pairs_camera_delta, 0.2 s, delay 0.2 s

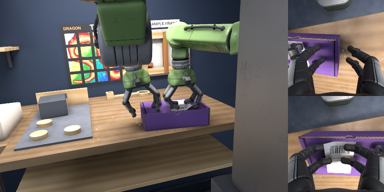R 142 43 799, 10 94 33, -99 14 -8, 39, tips 18 -30 132, 18 25 128, -18 19 127, -18 -18 127. L -1 47 786, 22 92 34, -97 24 -1, 69, tips 19 37 147, 18 -48 147, -18 -38 146, -18 37 147. Base. Camera 320, -6 -96 -26

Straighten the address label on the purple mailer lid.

R: position x=+1 y=+1 z=+1 rotation rx=+0.0 ry=+0.1 rz=-0.1 grip=+7 thumb thumb_x=+1 thumb_y=-1 thumb_z=-2 index index_x=+0 index_y=+6 index_z=+3 middle middle_x=+0 middle_y=+12 middle_z=+3 ring ring_x=+0 ring_y=-13 ring_z=+4 | L: position x=-2 y=+8 z=+0 rotation rx=-0.3 ry=-0.3 rz=+1.4 grip=-23 thumb thumb_x=+0 thumb_y=+0 thumb_z=+0 index index_x=+0 index_y=+25 index_z=-3 middle middle_x=+0 middle_y=+3 middle_z=+1 ring ring_x=+0 ring_y=+0 ring_z=+0 | base forward=+0 left=+0 turn_left=+0.0
